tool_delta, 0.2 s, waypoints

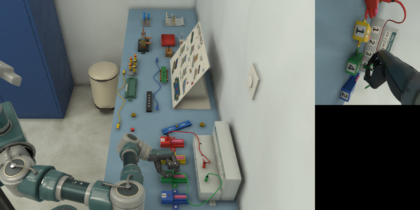R 77 990 635, 53 49 -69, 79 2 61, 0, tips 16 38 105, 19 57 108, 6 45 63, -10 43 56, -22 42 51. Base. Camera 1040, 1 69 72, 100 -1 0

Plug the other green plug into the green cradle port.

R506499500500500499500t506525482i507472474m500500500r500500500l500500500 B500500500
